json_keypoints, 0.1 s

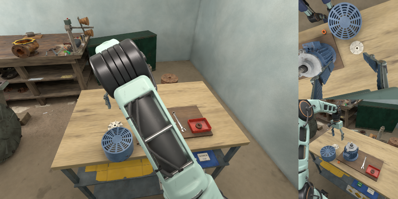R 579 220 191, -1 -1 -100, 1 100 -1, 109. Base. Head -7 40. Camera 4 125 709, 76 -9 -65, -11 -99 0
{"arm": {"points": [580.3, 221.8, 310.8, 578.7, 155.9, 191.7, 580.3, 284.4, 189.9]}, "base": [0.0, 0.0, 0.000], "head": [-0.114, 0.705]}

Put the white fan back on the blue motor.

{"arm": {"points": [581.6, 253.8, 270.1, 580.3, 188.4, 150.7, 581.8, 316.9, 149.5]}, "head": [-0.113, 0.704]}
